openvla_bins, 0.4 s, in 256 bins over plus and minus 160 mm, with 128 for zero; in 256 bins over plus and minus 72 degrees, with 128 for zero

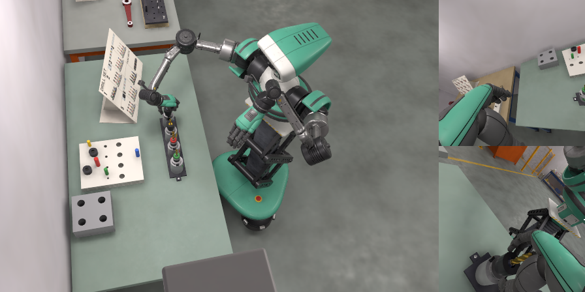R -259 -183 2080, -7 52 85, 83 -45 34, 51, tips 15 14 125, 24 80 126, 6 80 126, -10 40 66, -22 39 59. L 82 -48 1559, -8 52 85, 74 -54 40, 96, tips 15 12 123, 21 -106 124, 4 -106 125, -13 -107 122, -28 -104 102. Base. Camera 1834, 8 -52 -85

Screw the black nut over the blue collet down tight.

128 127 128 134 85 57 135 128 128 128 128 128 128 128 128 128 128 128 128 128 128 128 128 128 128 128 128 128 255 128 128 128 128 128 128 128 128 128 128 128 128 128 128 128 128 128 128
